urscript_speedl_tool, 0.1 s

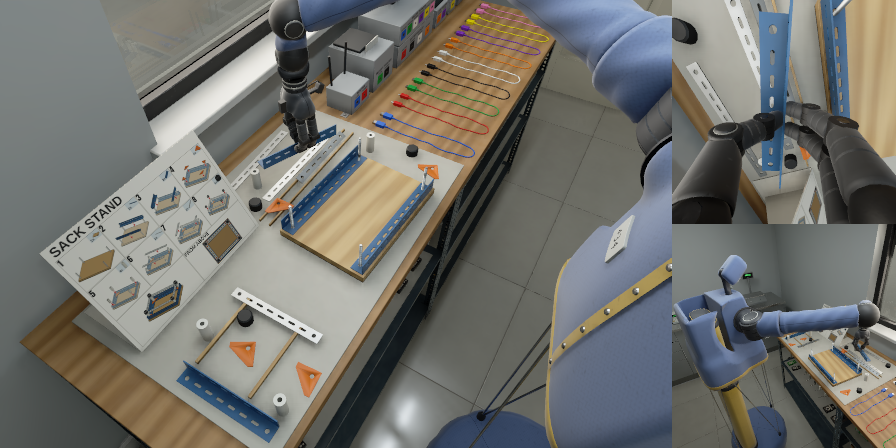R -114 860 1005, 0 100 1, 59 1 -81, 0, tips 0 -10 176, 15 9 177, -15 9 177. Base. Camera 987, -2 77 64, 100 2 0

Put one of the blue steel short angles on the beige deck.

speedl(in_tool([-0.080, 0.272, -0.049, -0.03, 0.01, 1.19]), a=5)
rq_move(255)
set_thumb([0.000, 0.000, 0.000])
set_index([0.000, 0.000, 0.000])
set_middle([0.000, 0.000, 0.000])
set_base([0.000, 0.000, 0.00])
